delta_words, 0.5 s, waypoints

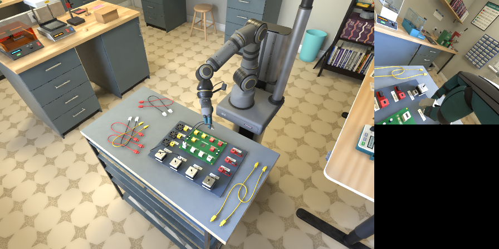R 62 705 649, 14 98 -17, -20 -14 -97, 5, tips 13 27 104, 13 51 105, 6 37 52. Base. Camera 1758, -4 73 68, 100 5 0

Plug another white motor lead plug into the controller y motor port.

R right 1 down 36 near 20 tipaway 2 ccw 25 tipleft 26 close 5t502519493i503481492m500500500
